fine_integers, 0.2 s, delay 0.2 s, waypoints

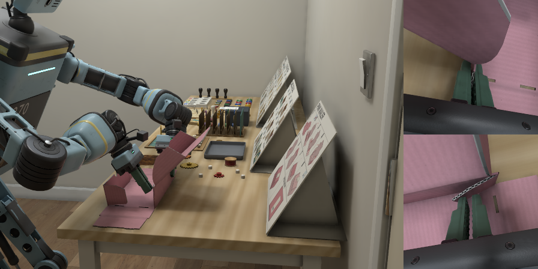R 486 -74 48, 54 0 -84, 0 -100 0, 6. L 517 95 39, 0 -65 -76, -100 0 0, 3. Base. Camera 830 -1365 533, -14 96 -24, 99 14 0
48601,-7395,4850,-30114,-23,-8912,629,51705,9469,3871,18091,-18127,6669,263,0,0,0

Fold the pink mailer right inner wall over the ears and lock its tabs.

46358,-12777,9850,-29979,-1286,-6357,4631,51699,9558,3478,18151,-18196,6714,40,-19,-6,0
